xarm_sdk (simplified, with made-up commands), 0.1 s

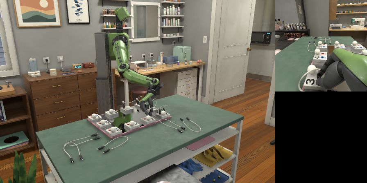R 324 -784 891, 22 -55 -81, -87 -49 9, 0, tips 14 36 124, 16 57 126, 7 45 63, -10 43 55. Base. Camera 351 -2027 1415, -7 95 -29, 100 7 -2
arm.set_servo_cartesian([324.3, -784.4, 890.6, 173.3, -35.8, -56.4])
arm.set_gripper_position(0)
arm.move_thumb(14.0, 36.2, 124.4)
arm.move_index(15.9, 56.7, 125.5)
arm.move_middle(6.6, 44.8, 63.0)
arm.move_ring(-9.9, 43.1, 55.5)
base.move(0.0, 0.0, 0.0)

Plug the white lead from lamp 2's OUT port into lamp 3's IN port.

arm.set_servo_cartesian([323.8, -783.6, 886.8, 173.1, -35.3, -55.8])
arm.move_thumb(15.9, 54.2, 118.3)
arm.move_index(18.8, 39.1, 118.2)
arm.move_middle(6.6, 44.7, 63.7)
arm.move_ring(-9.9, 43.1, 55.4)
